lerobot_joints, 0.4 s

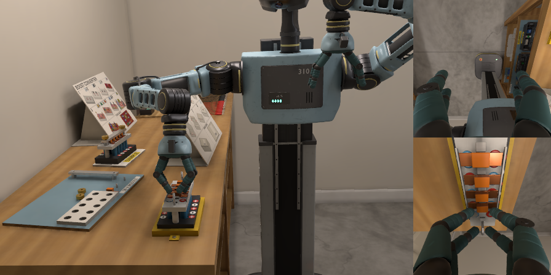R joints 75 70 -73 107 -104 81 127, 515 -329 965, 29 -1 -96, 0 100 -1, 25, tips 19 -21 131, 19 21 131, -19 13 129, -19 -13 128. L joints 136 40 -92 116 -45 99 -11, 308 101 1187, 0 0 -100, 0 -100 0, 112, tips 19 66 131, 19 -66 131, -19 -66 131, -19 66 131. Torso joints 687. Base. Camera 1532 -133 1390, -96 -10 -28, -9 99 -5
{"right_j1.pos": 75.3, "right_j2.pos": 69.9, "right_j3.pos": -72.6, "right_j4.pos": 107.4, "right_j5.pos": -104.2, "right_j6.pos": 81.5, "right_j7.pos": 126.9, "right_grip.pos": 23, "right_thumb_x.pos": 18.7, "right_thumb_y.pos": -20.6, "right_thumb_z.pos": 131.1, "right_index_x.pos": 18.6, "right_index_y.pos": 20.7, "right_index_z.pos": 131.2, "right_middle_x.pos": -18.6, "right_middle_y.pos": 12.8, "right_middle_z.pos": 128.5, "right_ring_x.pos": -18.6, "right_ring_y.pos": -13.1, "right_ring_z.pos": 128.5, "left_j1.pos": 136.4, "left_j2.pos": 39.8, "left_j3.pos": -91.7, "left_j4.pos": 115.5, "left_j5.pos": -45.5, "left_j6.pos": 99.2, "left_j7.pos": -11.1, "left_grip.pos": 100, "left_thumb_x.pos": 18.6, "left_thumb_y.pos": 66.1, "left_thumb_z.pos": 131.0, "left_index_x.pos": 18.6, "left_index_y.pos": -66.1, "left_index_z.pos": 131.0, "left_middle_x.pos": -18.6, "left_middle_y.pos": -66.1, "left_middle_z.pos": 131.0, "left_ring_x.pos": -18.6, "left_ring_y.pos": 66.1, "left_ring_z.pos": 131.0, "t1.pos": 686.7, "forward.pos": 0.0, "left.pos": 0.0, "turn_left.pos": 0.0}

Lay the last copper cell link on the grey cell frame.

{"right_j1.pos": 75.5, "right_j2.pos": 79.9, "right_j3.pos": -70.2, "right_j4.pos": 111.8, "right_j5.pos": -99.7, "right_j6.pos": 81.8, "right_j7.pos": 122.4, "right_grip.pos": 25, "right_thumb_x.pos": 18.7, "right_thumb_y.pos": -22.4, "right_thumb_z.pos": 131.1, "right_index_x.pos": 18.6, "right_index_y.pos": 22.6, "right_index_z.pos": 131.2, "right_middle_x.pos": -18.6, "right_middle_y.pos": 20.8, "right_middle_z.pos": 131.0, "right_ring_x.pos": -18.6, "right_ring_y.pos": -21.1, "right_ring_z.pos": 131.0, "left_j1.pos": 136.4, "left_j2.pos": 39.8, "left_j3.pos": -91.7, "left_j4.pos": 115.6, "left_j5.pos": -45.4, "left_j6.pos": 99.2, "left_j7.pos": -11.0, "left_grip.pos": 100, "left_thumb_x.pos": 18.6, "left_thumb_y.pos": 66.1, "left_thumb_z.pos": 131.0, "left_index_x.pos": 18.6, "left_index_y.pos": -66.1, "left_index_z.pos": 131.0, "left_middle_x.pos": -18.6, "left_middle_y.pos": -66.1, "left_middle_z.pos": 131.0, "left_ring_x.pos": -18.6, "left_ring_y.pos": 66.1, "left_ring_z.pos": 131.0, "t1.pos": 686.8, "forward.pos": 0.1, "left.pos": 0.0, "turn_left.pos": 0.0}
